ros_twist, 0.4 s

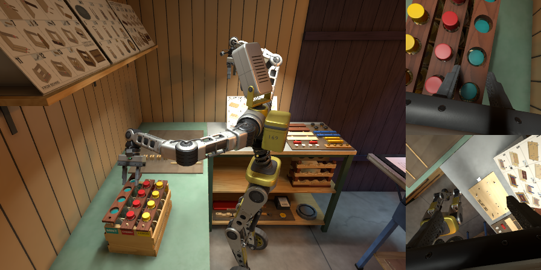R 302 -355 505, 0 0 -100, 0 -100 0, 110. L 460 542 195, -17 49 -85, 95 32 0, 45. Base. Camera -157 1121 826, 37 -81 -45, -91 -42 0

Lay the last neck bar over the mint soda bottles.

right_twist: {linear: {x: 0.000, y: 0.000, z: 0.000}, angular: {x: 0.00, y: 0.00, z: 0.00}}
right_gripper: {position: 0.110}
left_twist: {linear: {x: -0.001, y: 0.000, z: -0.043}, angular: {x: 0.00, y: 0.00, z: 0.00}}
left_gripper: {position: 0.035}
cmd_vel: {linear: {x: 0.000, y: 0.000}, angular: {z: 0.000}}
